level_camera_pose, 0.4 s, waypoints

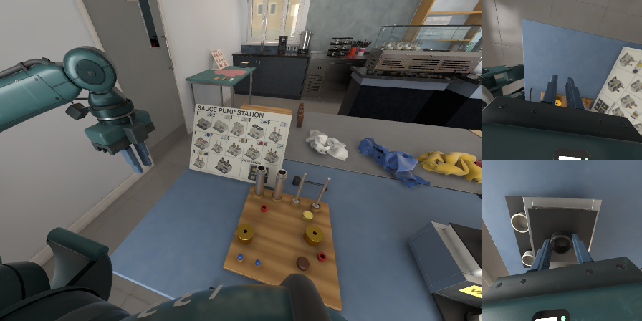R 568 367 150, 0 100 0, 8 0 100, 40. L -245 258 305, 0 100 0, 34 0 94, 17. Base. Camera 519, 0 63 78, 100 0 0
R642592287500600500508500600040 L439565326500600500534500594017 B500500500

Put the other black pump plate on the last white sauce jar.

R642592287500600500508500600051
